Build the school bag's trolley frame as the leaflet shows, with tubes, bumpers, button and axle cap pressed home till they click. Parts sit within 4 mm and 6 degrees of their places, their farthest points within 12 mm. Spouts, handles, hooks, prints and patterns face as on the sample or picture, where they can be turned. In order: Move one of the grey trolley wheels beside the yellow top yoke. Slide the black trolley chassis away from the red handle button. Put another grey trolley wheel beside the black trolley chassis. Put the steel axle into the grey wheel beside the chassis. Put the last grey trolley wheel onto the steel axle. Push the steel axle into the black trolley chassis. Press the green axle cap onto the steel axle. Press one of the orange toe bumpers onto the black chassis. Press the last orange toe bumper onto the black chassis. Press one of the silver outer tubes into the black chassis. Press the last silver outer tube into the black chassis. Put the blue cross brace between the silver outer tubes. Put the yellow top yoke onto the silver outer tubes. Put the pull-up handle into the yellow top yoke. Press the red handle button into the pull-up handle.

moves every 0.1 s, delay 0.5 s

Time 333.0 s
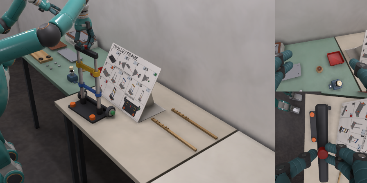C531 R437669640499600500571501571013t500484645i512515645m488514645e414627572 L389668750571564528537500407105t500562646i512440646m488440646e298684751

R501493501i500504501m500504501
R502486502i500502501m500504501
R505487506501500498500t500498500i500498500m500501500
R508495510503500497500i500498500
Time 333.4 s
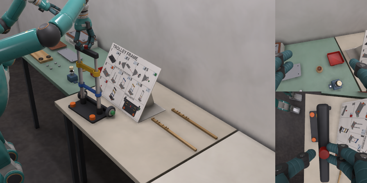C531 R437669640499600500571501571018t500482645i512518645m488516645e414627572 L389668750571564528537500407105t500562646i512440646m488440646e298684751

R508502509503500498500m500499500
R506505506502500498500t500499500
R504504503i500500501m500500501
hold
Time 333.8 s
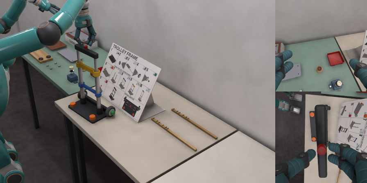C531 R438665641499600500571500571022t500482645i512521646m488520646e414626574 L389668750571564528537500407105t500562646i512440646m488440646e298684751

Rt500500501
hold
hold
R501506501
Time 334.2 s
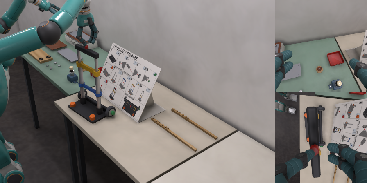C531 R441665644503600504571496571023t500479645i512519646m488520646e413626576 L389667750572564528537500407105t500562646i512440646m488440646e298684751

R501509501
R501512500
R501514500e502503496
R502515501t500497502e502503497
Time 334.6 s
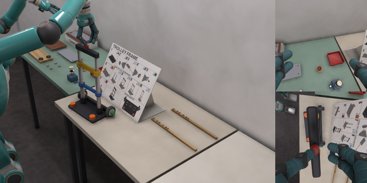C531 R441665644502600504571496571024t500479645i512520647m488520647e413626576 L389668750571564528537500407105t500562646i512440646m488440646e298684751

Rt500495503
Rt500492505
R502513501t500490505
Rt500488506
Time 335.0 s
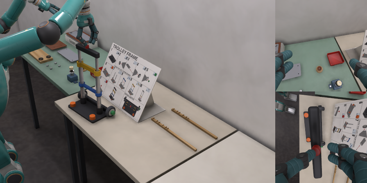C531 R441666644503600504571495571020t500482644i512520647m488520647e413626576 L388668750572564528537500407105t500562646i512440646m488440646e298684751

R502515501t500487506
R503518501t500486506
R503519501
R503520501t500486506
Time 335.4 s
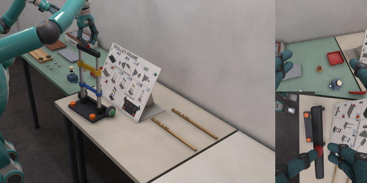C531 R441666644502600504571496571017t500486642i512520647m488520647e413626576 L388668750571564528537500407105t500562646i512440646m488440646e298684751

Rt500486506
Rt500486505
hold
R504518502
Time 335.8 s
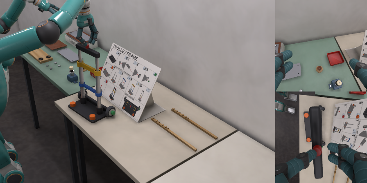C531 R441666644503600504571495571020t500483644i512520647m488520647e413626576 L388668750572564528537500407105t500562646i512440646m488440646e298684751

R503510502t500490504
R502503500500500499500t500491504
R497500495500500500500t500493504
R492500491499500501500t500497502
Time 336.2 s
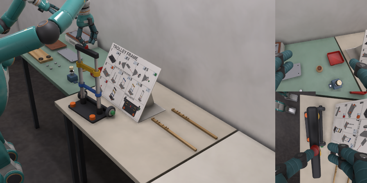C531 R440666644502600503571496571025t500478645i512520647m488520647e413626576 L388668750571564528537500407105t500562646i512440646m488440646e298684751

R491503489498500502500t500499501
R493507492t500507498
R497513498499500501500t500509497
R500514501t500507497
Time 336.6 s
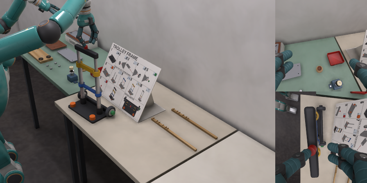C531 R441665644501600502570498571030t500472648i512520647m488520647e413626577 L389668750571564528537500407105t500562646i512440646m488440646e298684751

R501509501t500504498
R500504500
hold
hold
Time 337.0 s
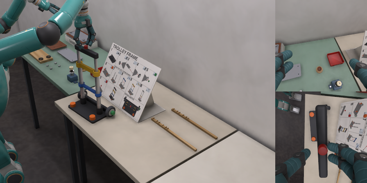C531 R437667640499600500570500571030t500473648i512520647m488520647e414626573 L389667750572564528537500407105t500562646i512440646m488440646e298684751

hold
hold
R501502500
R501503500
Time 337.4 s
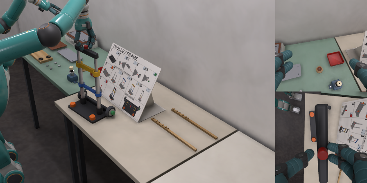C531 R437670640499600500571501571024t500479646i512520647m488520647e414627573 L389667750572564528537500407105t500562646i512440646m488440646e298684751

hold
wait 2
Rt500506500i500494500m500494500
hold
Rt500506500i500499500m500494500
